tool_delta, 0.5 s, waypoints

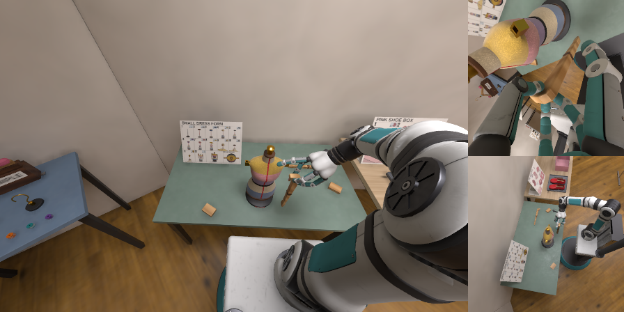R 251 528 343, -56 83 2, -2 1 -100, 20, tips 0 -18 146, 89 -29 145, 10 14 146, -11 14 146, -89 -29 145. Base. Camera 897, 0 76 66, 100 0 0

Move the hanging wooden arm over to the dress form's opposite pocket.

R498501501500500500485t500515492i500500500m498489495r501488495l499500499 B511485500
